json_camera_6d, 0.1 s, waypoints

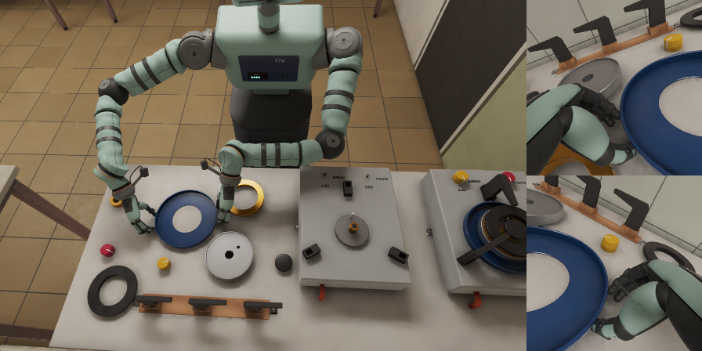R -350 145 953, 44 46 77, 2 85 -52, 35, tips 12 16 105, 18 63 105, 4 63 105. L -142 119 960, -36 56 75, -22 -83 51, 34, tips 12 -16 104, 18 -63 105, 4 -62 105. Base. Camera 1673, -4 -52 -85
{"right": {"position": [-0.350, 0.145, 0.953], "rotation": [0.899, -0.244, -0.364, 0.020, 0.854, -0.521], "gripper": 0.035, "thumb": [0.012, 0.016, 0.105], "index": [0.018, 0.063, 0.105], "middle": [0.004, 0.063, 0.105]}, "left": {"position": [-0.142, 0.119, 0.960], "rotation": [-0.905, -0.023, -0.424, -0.220, -0.829, 0.515], "gripper": 0.034, "thumb": [0.012, -0.016, 0.104], "index": [0.018, -0.063, 0.105], "middle": [0.004, -0.062, 0.105]}, "base": [0.000, 0.000, 0.000]}

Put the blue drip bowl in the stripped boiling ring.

{"right": {"position": [-0.340, 0.146, 0.954], "rotation": [0.898, -0.239, -0.369, 0.016, 0.856, -0.516], "gripper": 0.035, "thumb": [0.013, 0.015, 0.104], "index": [0.018, 0.063, 0.105], "middle": [0.004, 0.062, 0.105]}, "left": {"position": [-0.150, 0.121, 0.962], "rotation": [-0.905, -0.026, -0.424, -0.216, -0.831, 0.513], "gripper": 0.035, "thumb": [0.013, -0.015, 0.105], "index": [0.018, -0.063, 0.105], "middle": [0.004, -0.062, 0.105]}, "base": [0.000, 0.000, 0.001]}
